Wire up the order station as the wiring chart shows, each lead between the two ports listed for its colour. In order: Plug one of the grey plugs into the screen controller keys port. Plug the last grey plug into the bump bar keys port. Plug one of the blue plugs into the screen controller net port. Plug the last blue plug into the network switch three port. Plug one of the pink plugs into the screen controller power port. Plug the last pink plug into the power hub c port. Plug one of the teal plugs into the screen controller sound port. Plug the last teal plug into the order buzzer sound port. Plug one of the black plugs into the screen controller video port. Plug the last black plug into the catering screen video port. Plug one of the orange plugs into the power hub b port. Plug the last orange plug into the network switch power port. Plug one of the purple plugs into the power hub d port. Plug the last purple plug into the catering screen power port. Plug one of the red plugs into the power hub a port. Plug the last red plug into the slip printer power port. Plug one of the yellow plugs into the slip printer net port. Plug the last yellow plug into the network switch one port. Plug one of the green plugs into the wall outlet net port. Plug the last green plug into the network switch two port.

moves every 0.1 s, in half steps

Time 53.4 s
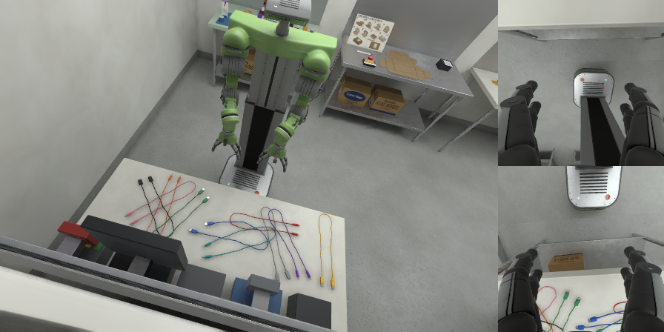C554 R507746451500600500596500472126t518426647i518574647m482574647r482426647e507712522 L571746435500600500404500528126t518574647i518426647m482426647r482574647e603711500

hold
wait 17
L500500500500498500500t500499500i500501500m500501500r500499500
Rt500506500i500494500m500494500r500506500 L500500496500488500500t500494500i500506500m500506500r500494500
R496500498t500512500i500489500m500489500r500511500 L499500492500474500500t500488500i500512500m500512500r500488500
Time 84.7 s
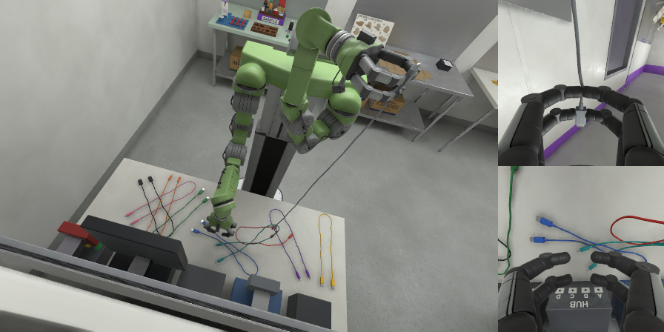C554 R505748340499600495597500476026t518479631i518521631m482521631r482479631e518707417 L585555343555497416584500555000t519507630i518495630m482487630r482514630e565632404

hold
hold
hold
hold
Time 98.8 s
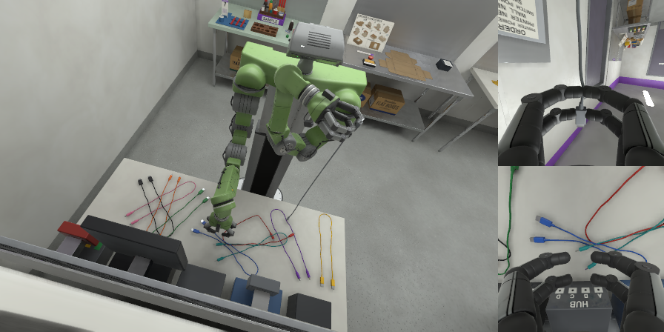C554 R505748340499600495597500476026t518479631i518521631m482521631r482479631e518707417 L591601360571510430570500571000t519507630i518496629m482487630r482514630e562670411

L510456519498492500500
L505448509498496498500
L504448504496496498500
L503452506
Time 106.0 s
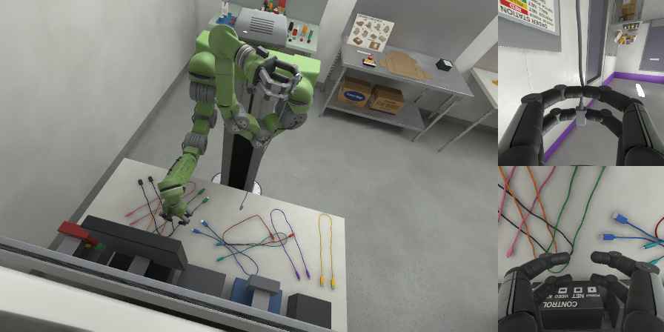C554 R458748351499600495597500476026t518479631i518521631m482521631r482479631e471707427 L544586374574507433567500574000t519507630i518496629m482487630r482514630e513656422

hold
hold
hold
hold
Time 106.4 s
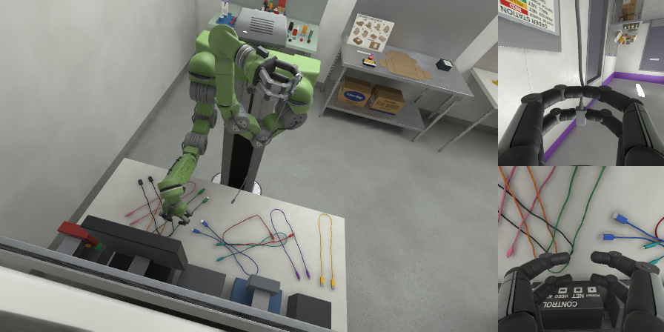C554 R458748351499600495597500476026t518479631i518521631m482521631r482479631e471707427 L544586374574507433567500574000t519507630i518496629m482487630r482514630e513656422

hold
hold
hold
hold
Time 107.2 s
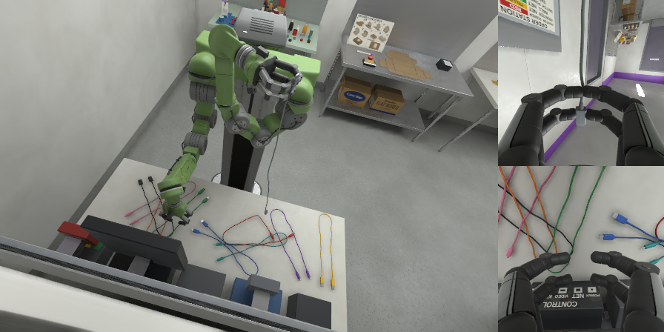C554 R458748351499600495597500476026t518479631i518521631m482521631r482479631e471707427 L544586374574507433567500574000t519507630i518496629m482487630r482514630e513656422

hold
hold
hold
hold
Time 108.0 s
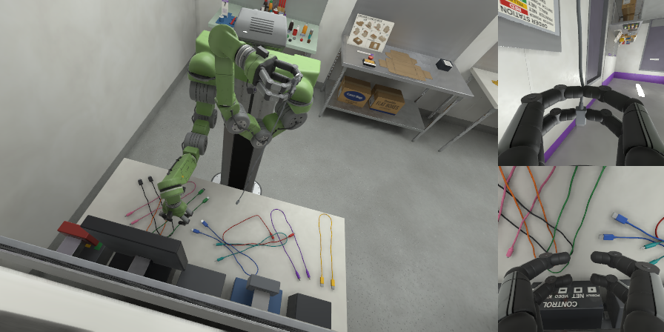C554 R458748351499600495597500476026t518479631i518521631m482521631r482479631e471707427 L544586374574507433567500574000t519507630i518496629m482487630r482514630e513656422

hold
hold
hold
hold
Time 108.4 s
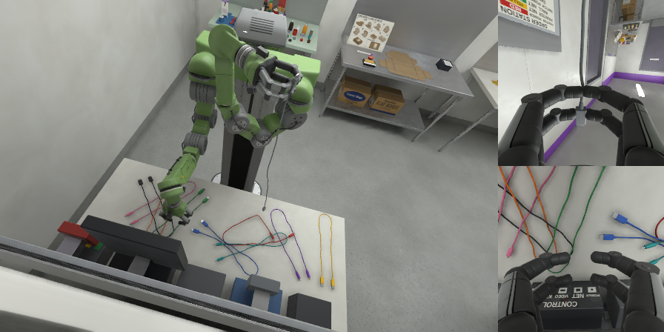C554 R458748351499600495597500476026t518479631i518521631m482521631r482479631e471707427 L544586374574507433567500574000t519507630i518496629m482487630r482514630e513656422

hold
hold
hold
hold
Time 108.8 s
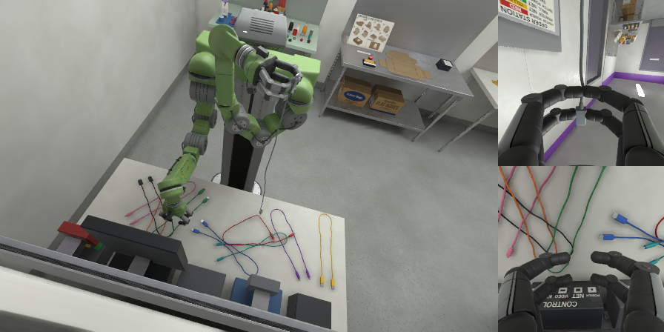C554 R458748351499600495597500476026t518479631i518521631m482521631r482479631e471707427 L544586374574507433567500574000t519507630i518496629m482487630r482514630e513656422

hold
hold
hold
hold
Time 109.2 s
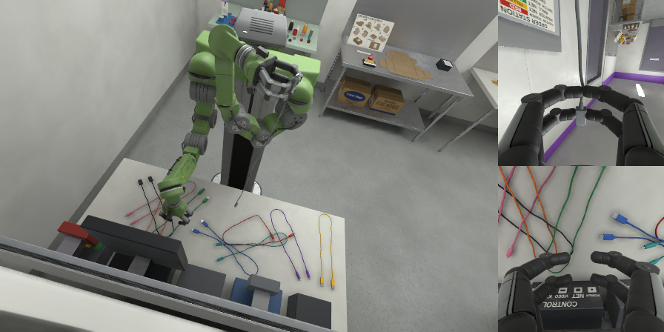C554 R458748351499600495597500476026t518479631i518521631m482521631r482479631e471707427 L544586374574507433567500574000t519507630i518496629m482487630r482514630e513656422

hold
hold
hold
hold
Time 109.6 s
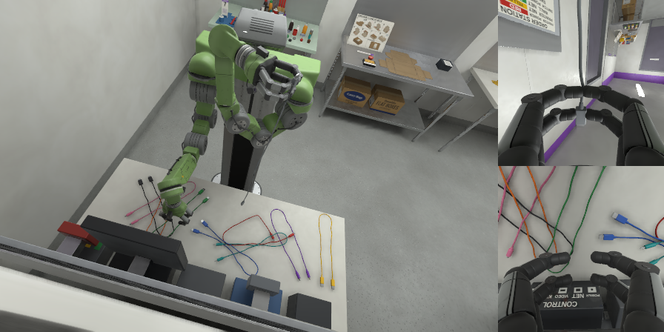C554 R458748351499600495597500476026t518479631i518521631m482521631r482479631e471707427 L544586374574507433567500574000t519507630i518496629m482487630r482514630e513656422

hold
hold
hold
hold
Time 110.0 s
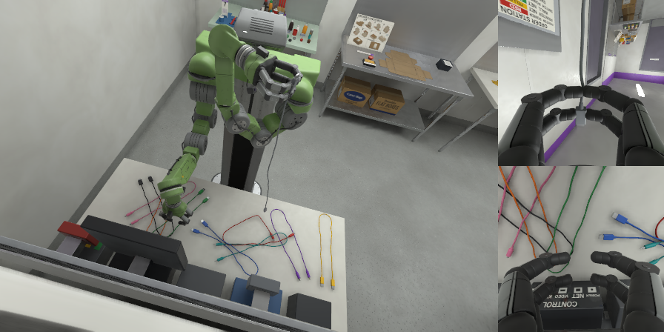C554 R458748351499600495597500476026t518479631i518521631m482521631r482479631e471707427 L544586374574507433567500574000t519507630i518496629m482487630r482514630e513656422

hold
hold
hold
hold
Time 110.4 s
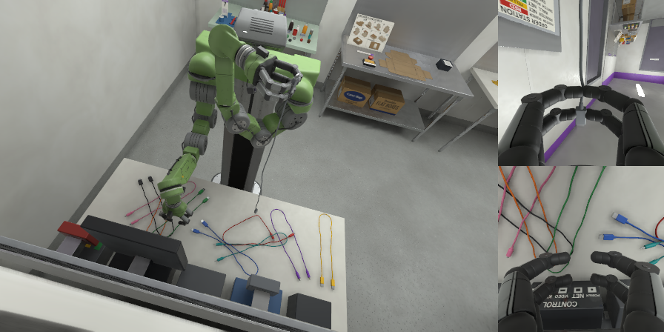C554 R458748351499600495597500476026t518479631i518521631m482521631r482479631e471707427 L544586374574507433567500574000t519507630i518496629m482487630r482514630e513656422

hold
hold
hold
hold
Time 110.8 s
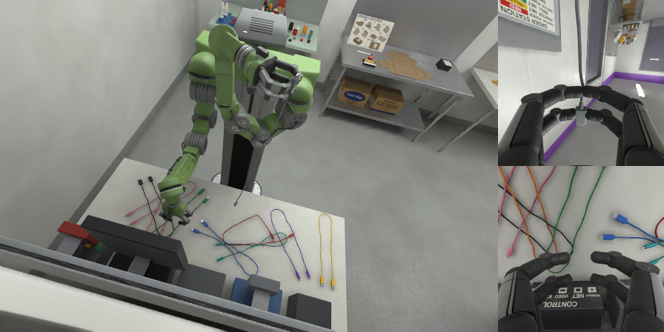C554 R458748351499600495597500476026t518479631i518521631m482521631r482479631e471707427 L544586374574507433567500574000t519507630i518496629m482487630r482514630e513656422

hold
hold
hold
hold
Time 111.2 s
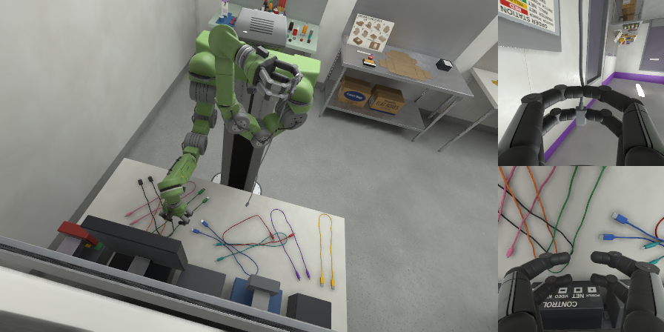C554 R458748351499600495597500476026t518479631i518521631m482521631r482479631e471707427 L544586374574507433567500574000t519507630i518496629m482487630r482514630e513656422

hold
hold
hold
hold
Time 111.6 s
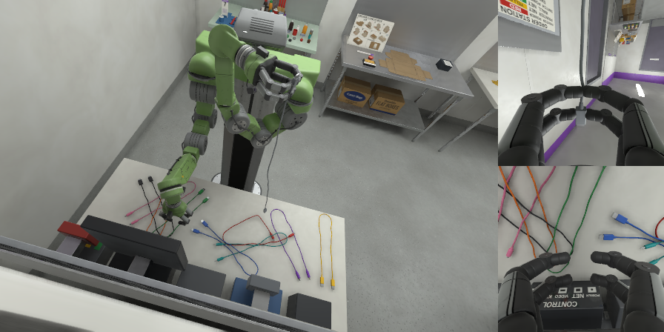C554 R458748351499600495597500476026t518479631i518521631m482521631r482479631e471707427 L544586374574507433567500574000t519507630i518496629m482487630r482514630e513656422

hold
hold
hold
hold
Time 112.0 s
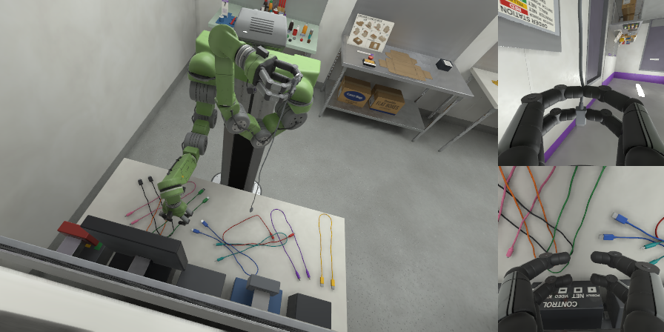C554 R458748351499600495597500476026t518479631i518521631m482521631r482479631e471707427 L544586374574507433567500574000t519507630i518496629m482487630r482514630e513656422

hold
hold
hold
hold
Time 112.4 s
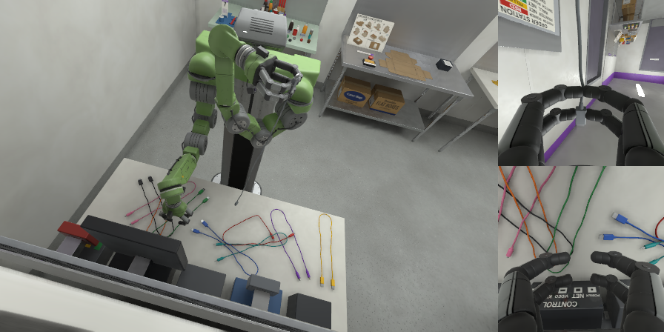C554 R458748351499600495597500476026t518479631i518521631m482521631r482479631e471707427 L544586374574507433567500574000t519507630i518496629m482487630r482514630e513656422

hold
hold
hold
hold
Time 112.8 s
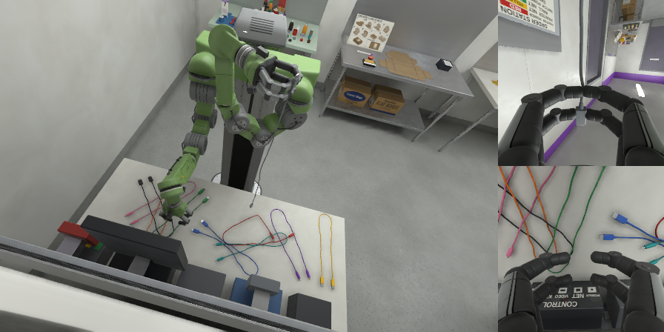C554 R458748351499600495597500476026t518479631i518521631m482521631r482479631e471707427 L544586374574507433567500574000t519507630i518496629m482487630r482514630e513656422

hold
hold
hold
hold
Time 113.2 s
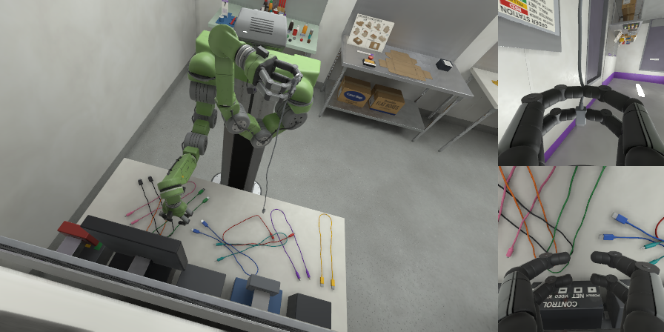C554 R458748351499600495597500476026t518479631i518521631m482521631r482479631e471707427 L544586374574507433567500574000t519507630i518496629m482487630r482514630e513656422

hold
hold
hold
hold
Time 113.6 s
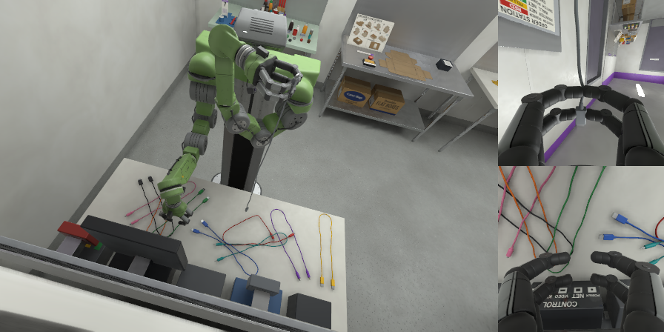C554 R458748351499600495597500476026t518479631i518521631m482521631r482479631e471707427 L544586374574507433567500574000t519507630i518496629m482487630r482514630e513656422

hold
hold
hold
hold
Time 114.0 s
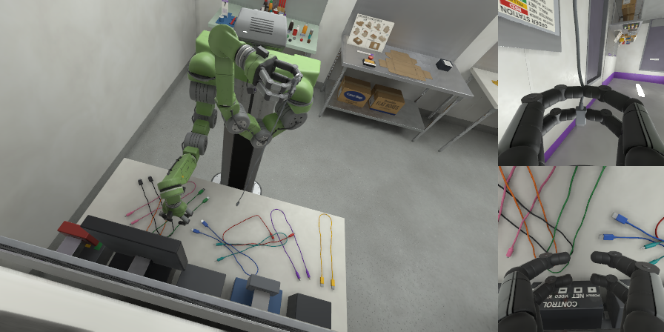C554 R458748351499600495597500476026t518479631i518521631m482521631r482479631e471707427 L544586374574507433567500574000t519507630i518496629m482487630r482514630e513656422

hold
hold
hold
hold
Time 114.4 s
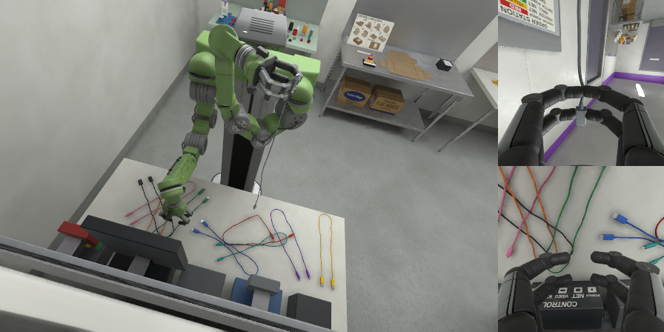C554 R458748351499600495597500476026t518479631i518521631m482521631r482479631e471707427 L544586374574507433567500574000t519507630i518496629m482487630r482514630e513656422

hold
hold
hold
hold
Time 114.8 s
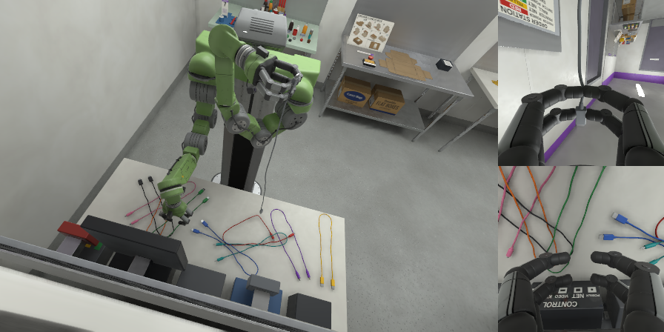C554 R458748351499600495597500476026t518479631i518521631m482521631r482479631e471707427 L544586374574507433567500574000t519507630i518496629m482487630r482514630e513656422

hold
Li500531471
hold
hold
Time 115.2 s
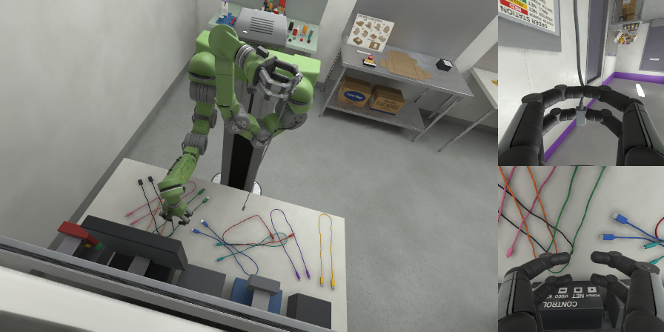C554 R458748351499600495597500476026t518479631i518521631m482521631r482479631e471707427 L544586374574507433567500574000t519507630i518496629m482487630r482514630e513656422

hold
hold
R502498502500502500500 L502500502
R502498502500512500500 L494500503
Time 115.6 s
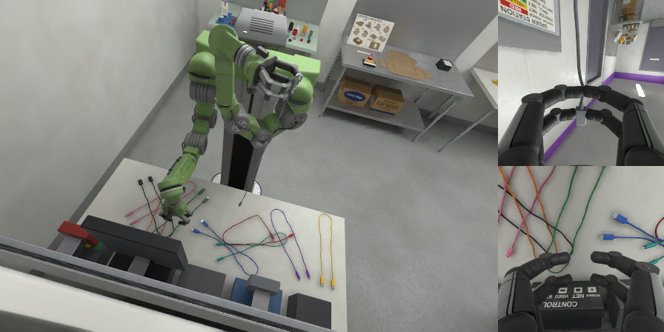C554 R458748351499600495597500475026t518479631i518521631m482521631r482479631e471707427 L544586374574507433567500574000t519507630i518496629m482487630r482514630e513656422

R502498504500526500500 L483500504
R501498506500550500500 L467500506
R503498508500570500500 L453500507
R503498508500582500500 L443502506
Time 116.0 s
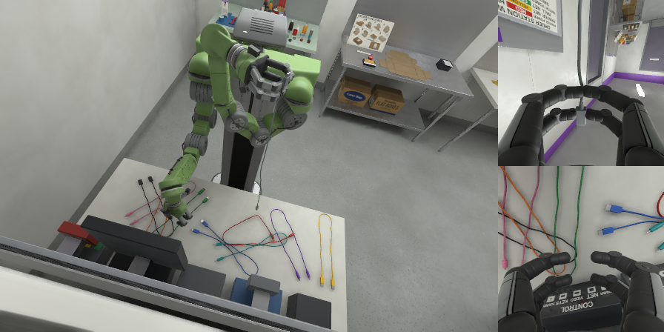C554 R458748352497600496583500445026t518479631i518521631m482521631r482479631e471709427 L537586374574507433567500574000t519507630i518496629m482487630r482514630e510655424

R503500508500588500500 L441502506
R503500506500586500500e503508492 L441502506
R503498506500580500500 L441502506500498500500
R503498506500560500500 L441502507
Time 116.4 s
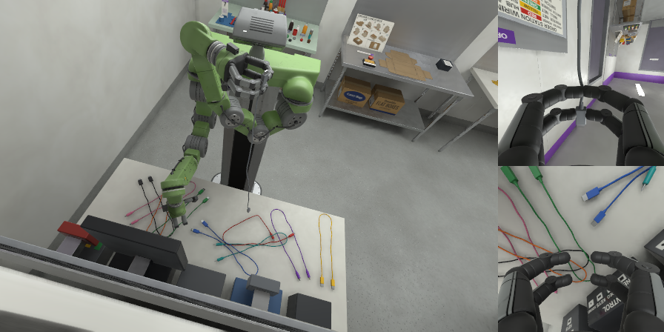C554 R458748353495600498536500407026t518479631i518521631m482521631r482479631e471711427 L524586375575507434566500575000t519507630i518496629m482487630r482514630e506653426

R503500506500540500500 L441502507
R504498504500520500500 L443502506
R502498502 L443502506
L443502506
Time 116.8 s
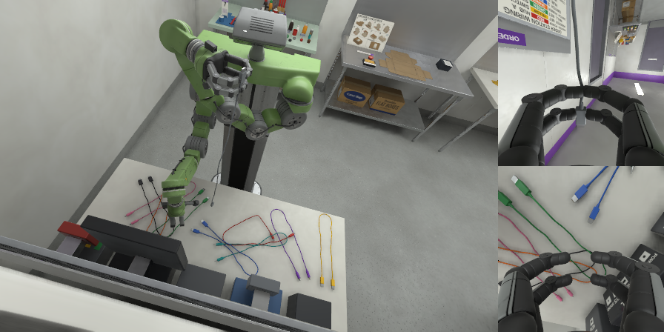C554 R458749354495600499517500402026t518479631i518521631m482521631r482479631e472712426 L510587376575507434566500575000t519507630i518496629m482487630r482514630e503648428

L443502506
L441504506
L445510506
L461530506502500502500
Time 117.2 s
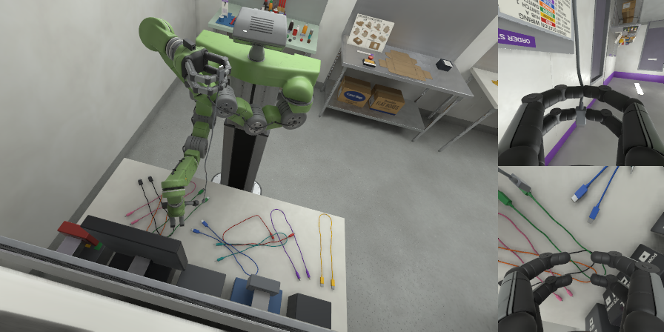C554 R458749354495600499518500402026t518479631i518521631m482521631r482479631e472712426 L497588377575507434566500575000t519507630i518496629m482487630r482514630e500643429

L482550502504500504500
L508558497504494504500
L533552492504486502500
L556542484502478502500
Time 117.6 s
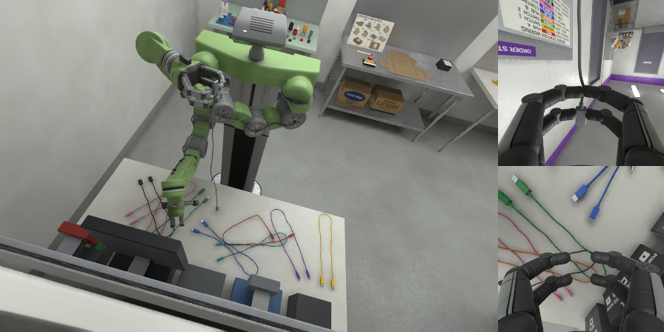C554 R458749354495600499518500402026t518479631i518521631m482521631r482479631e472712426 L497600376578510438562500578000t519507630i518496629m482487630r482514630e498651427

L573530478500470502500
L587516474500464502500
L596506470502462500500
L600502469502462500500
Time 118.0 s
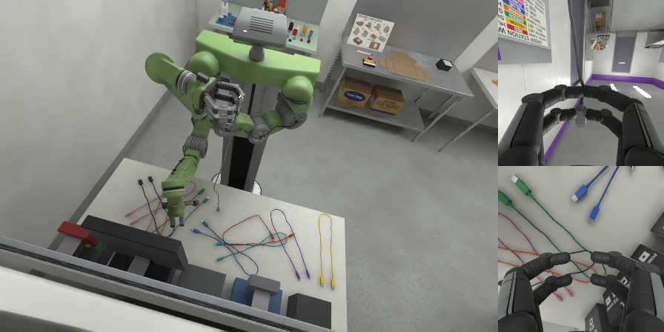C554 R458749354495600499518500402026t518479631i518521631m482521631r482479631e471712426 L514604371590510458542500591000t519507630i518496629m482487630r482514630e502658416

L600502469500464500500
L602500469500464500500
L602500471500464500500
L601508477500464502500
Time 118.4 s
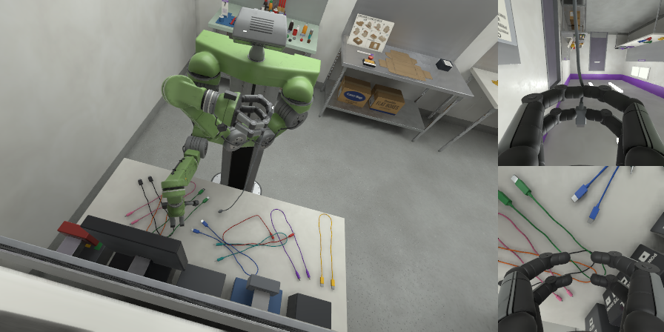C554 R458749354495600499518500402026t518479631i518521631m482521631r482479631e471712426 L535604365598510483517500599000t519507630i518496629m482487630r482514630e510661401

L604522487500468502500
L601552511500478504500
L597578535500488504500
L593590549499492506500
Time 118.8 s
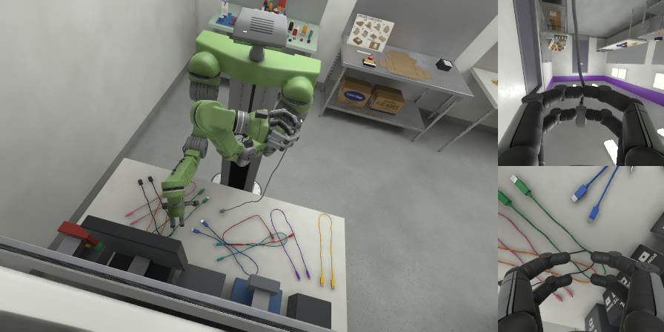C554 R458749353495600499518500402026t518479631i518521631m482521631r482479631e471712426 L556615366599512501499500600000t519507630i518496629m482487630r482514630e521673393

L593592551499492508500
L589596546499494508500
R504498502 L589602536499496508500
R513498506 L583608527501504510500
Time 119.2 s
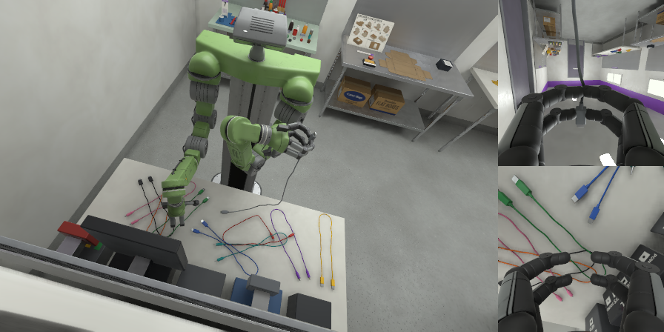C554 R458748354495600499518500402026t518479631i518521631m482521631r482479631e472712426 L575635375598517505495500600000t519507630i518496629m482487630r482514630e533695397

R529498513500504498500 L580614519501512512500
R554496524500508496500 L575616514499516512500
R577492533501510494500 L573616512499516512500
R594492541501510492500 L574618508501516512500
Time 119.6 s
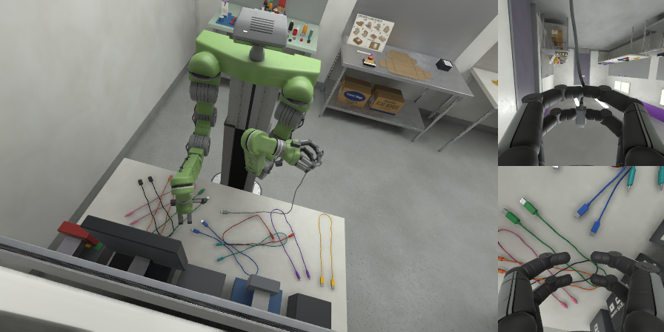C554 R469748358498600499513500401026t518479631i518521631m482521631r482479631e475713430 L592660378597524495505500600000t519507630i518496629m482487630r482514630e548715407

R602492544501512492500e527466545 L574618506502516514500e544546535
R604492544501512490500 L570614506503516512500
R604492542501514490500 L564608505501516510500
R596494541501512490500 L548582505501512508500
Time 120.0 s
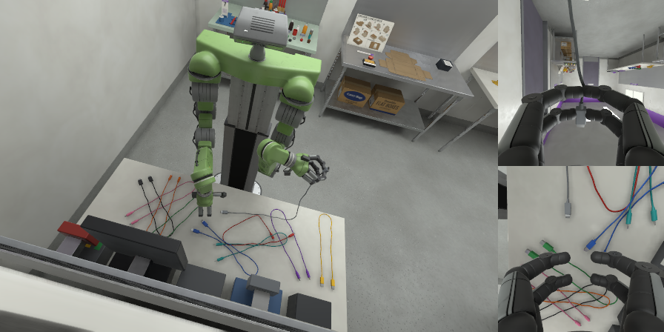C554 R490746367503600500504499400026t518479631i518521631m482521631r482479631e481709439 L607684379594531485516500599000t519507630i518496629m482487630r482514630e563732422

R586494538501510490500 L530552503499508508500
R563496527501508492500 L512526501
R538498516500506496500
R517498508
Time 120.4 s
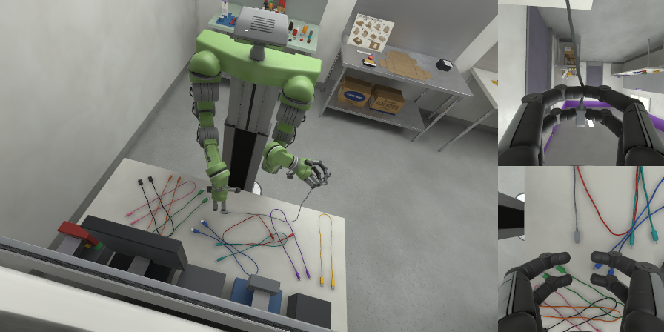C554 R505745373508600499498499400026t518479631i518521631m482521631r482479631e484712443 L611691379592534482519500598000t519507630i518496629m482487630r482514630e567735428

hold
R500498502500500498500
hold
hold
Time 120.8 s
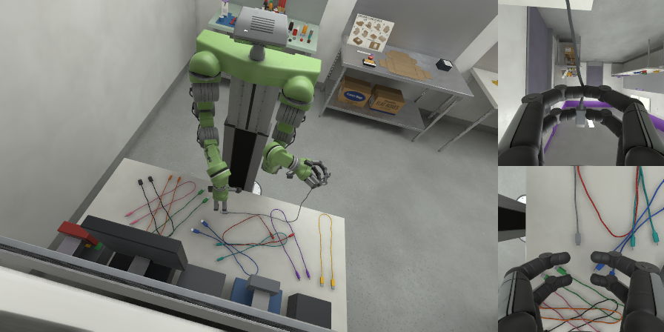C554 R505745373509600500498500400026t518479631i518521631m482521631r482479631e484712443 L611691379592534482519500598000t519507630i518496629m482487630r482514630e567735428

hold
hold
L498500502
hold
hold
L500498502
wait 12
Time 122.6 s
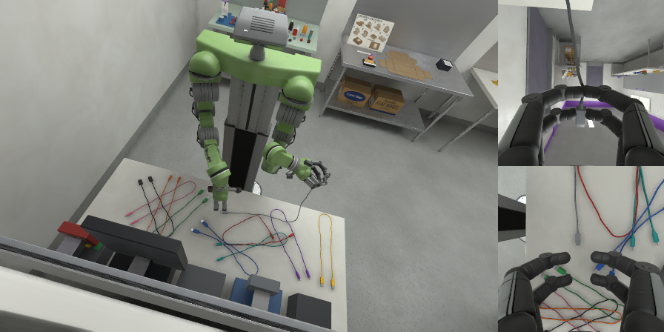C554 R505745373509600500498500400026t518479631i518521631m482521631r482479631e484712443 L610691379592534482519500598000t519507630i518496629m482487630r482514630e567735428

hold
hold
hold
hold
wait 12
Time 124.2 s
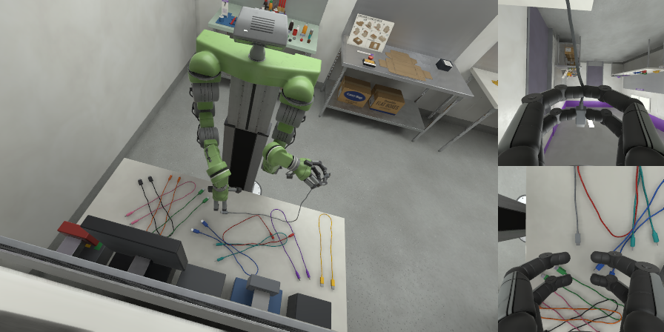C554 R505745373509600500498500400026t518479631i518521631m482521631r482479631e484712443 L610691379592534482519500598000t519507630i518496629m482487630r482514630e567735428

hold
hold
hold
hold
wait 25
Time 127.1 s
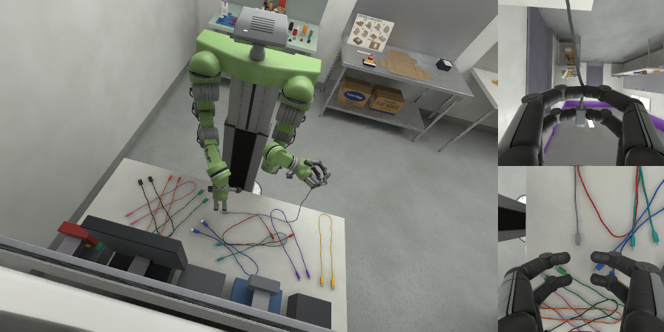C554 R505745373509600500498500400026t518479631i518521631m482521631r482479631e484712443 L610691379592534482519500598000t519507630i518496629m482487630r482514630e567735428

hold
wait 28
R506512505500500502500
R511526505500500504500e504512502
R522550504499500506500e508526503
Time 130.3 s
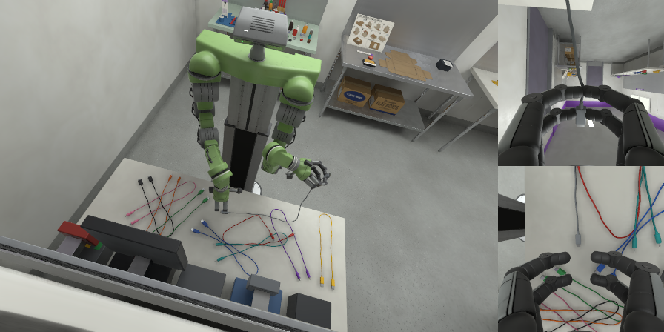C554 R506748373507600500498500400026t518479631i518521631m482521631r482479631e484713443 L610691379592534482519500598000t519507630i518496629m482487630r482514630e567735428

R530570505501500508500 Le505496511
R535586508501500510500
R537586508499502512500 Li500531470
R531588510499502510500
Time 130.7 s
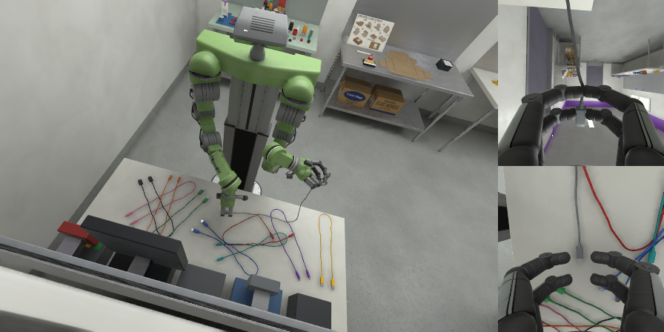C554 R513765374499600501497501400026t518479631i518521631m482521631r482479631e487722444 L610691379592534482519500598000t519507630i518496629m482487630r482514630e567734429

R525578507499500506500
R513564506
R504548502
R500528502498500500500
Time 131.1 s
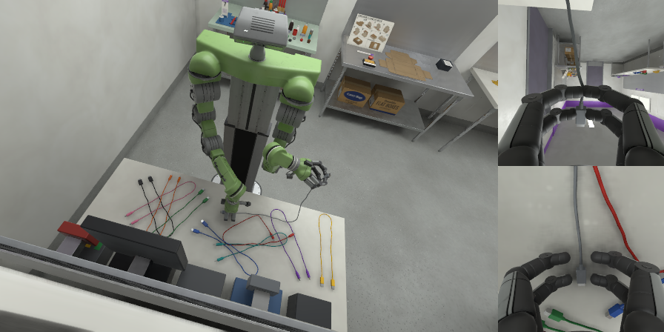C554 R517779375497600501497501400026t518479631i518521631m482521631r482479631e488728444 L610691379592534482519500598000t519507630i518496629m482487630r482514630e567734429

R498516502
R500506502
R500502502
hold
hold
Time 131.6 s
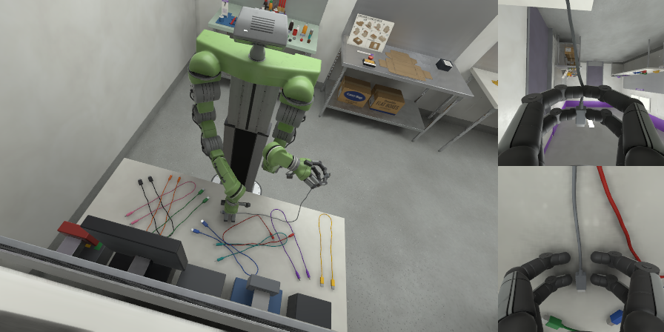C554 R516781375497600500497500400026t518479631i518521630m482521631r482479631e488729445 L610691379592534482519500598000t519507630i518496629m482487630r482514630e567734429

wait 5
Rt500501500
hold
Ri500501500
hold
hold
Ri500500501m500499500r500501500
Rt500504501i500496501m500495500r500505500
hold
Rt500504500i500495500m500495500r500505500
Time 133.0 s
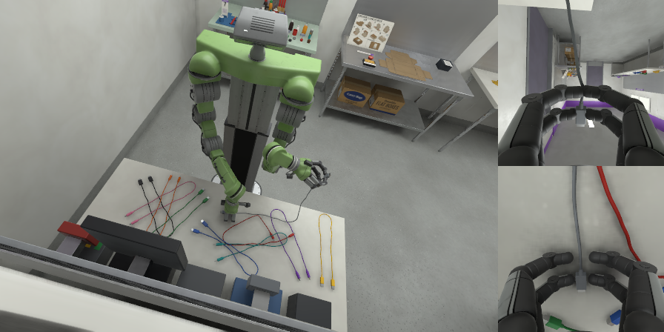C554 R516781375497600500497500400018t518483631i518518631m482517631r482483631e488729445 L610691379592534482519500598000t519507630i518496629m482487630r482514630e567734429

Rt500503500i500495500m500495500r500505500
Ri500495500m500495500r500505500
Rt500502500i500495500m500497499r500503499
Rt500503500i500495500m500500499r500500499
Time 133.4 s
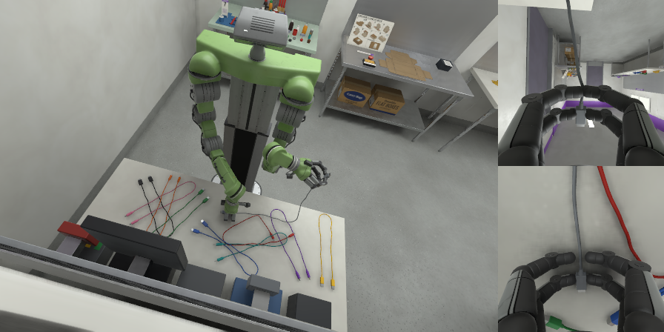C554 R516781375497600500497500400010t518486630i518512630m482514631r482485631e488729445 L610691379592534482519500598000t519507630i518496629m482487630r482514630e567734429

Rt500504500i500495500
Ri500495500
Rt500503501i500496501
Rt500503501i500496501
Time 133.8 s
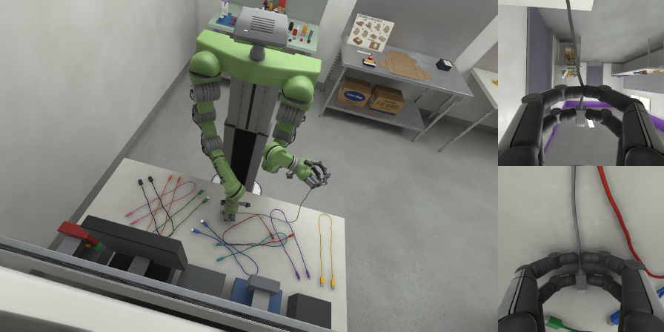C554 R516781375497600500497500400002t518490631i518508631m482515631r482485631e488729445 L610691379592534482519500598000t519507630i518496629m482487630r482514630e567734429

Rt500504500i500495500
Rt500504500i500495500
Rt500504499i500494499
Rt500506496i500489493m500489495r500511495
